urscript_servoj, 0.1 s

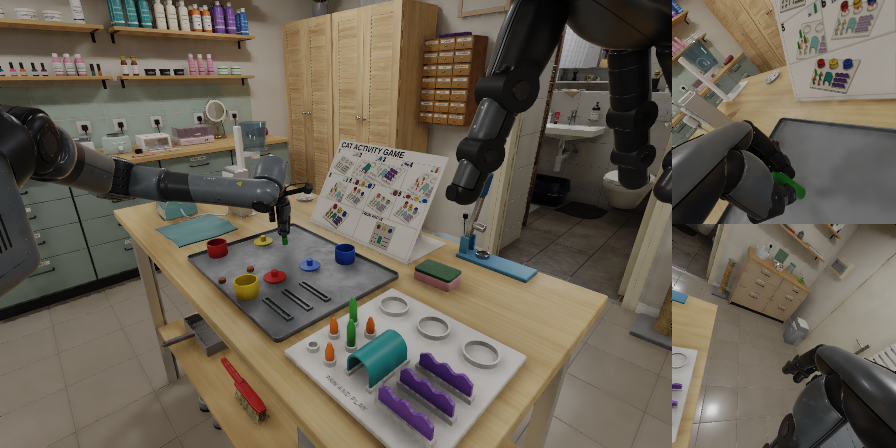R joints 89 67 -54 84 -102 85 -144, 649 -168 1264, 0 -1 -100, 100 0 0, 96, tips 17 -13 122, 29 106 123, 6 107 125, -18 107 121. L joints -8 65 -3 106 27 -94 103, 457 587 921, 0 0 -100, -1 -100 0, 5, tips 16 -37 122, 25 -59 125, 6 -57 124, -13 -40 60. Torso joints 699. Camera 493 -353 1319, 11 92 -38, 99 -12 -1
servoj([1.5613, 1.1745, -0.9455, 1.4609, -1.7885, 1.4798, -2.5172]) # right
rq_move(0) # right
set_thumb([0.017, -0.013, 0.122]) # right
set_index([0.029, 0.106, 0.123]) # right
set_middle([0.006, 0.107, 0.125]) # right
set_ring([-0.018, 0.107, 0.121]) # right
servoj([-0.1362, 1.1354, -0.0541, 1.8418, 0.4697, -1.6384, 1.7961]) # left
rq_move(242) # left
set_thumb([0.016, -0.037, 0.122]) # left
set_index([0.025, -0.059, 0.125]) # left
set_middle([0.006, -0.057, 0.124]) # left
set_ring([-0.013, -0.040, 0.060]) # left
set_torso([0.699])

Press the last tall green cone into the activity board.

servoj([1.5587, 1.1758, -0.9457, 1.4633, -1.7888, 1.4773, -2.5161]) # right
servoj([-0.1069, 1.1307, -0.1105, 1.9382, 0.4482, -1.6679, 1.7909]) # left
rq_move(255) # left
set_thumb([0.022, -0.073, 0.103]) # left
set_index([0.023, -0.037, 0.114]) # left
set_middle([0.006, -0.038, 0.114]) # left
set_ring([-0.013, -0.041, 0.058]) # left
set_torso([0.701])
